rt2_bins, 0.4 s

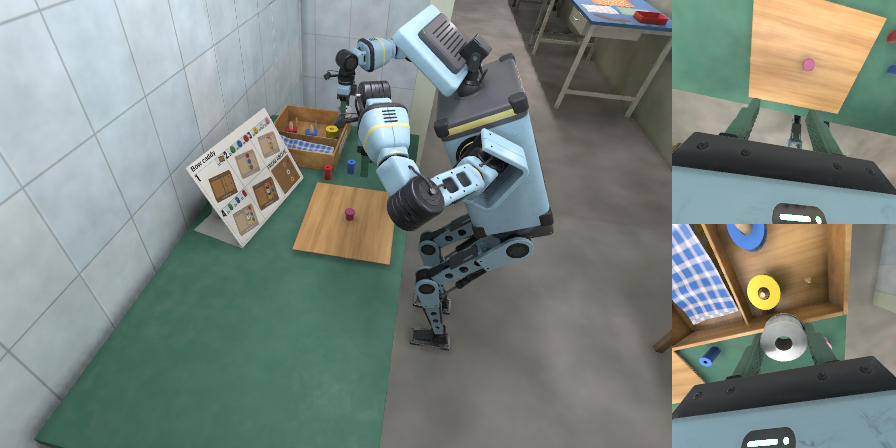R 560 -297 143, -1 2 -100, -1 -100 -2, 54. L 382 286 284, 0 1 -100, 1 -100 -1, 65. Base. Camera 282 1205 912, 14 -72 -68, -97 -22 3

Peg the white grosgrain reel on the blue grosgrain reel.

0 189 138 135 128 128 128 139 128 128 128 128 128 128 105 128 128 128
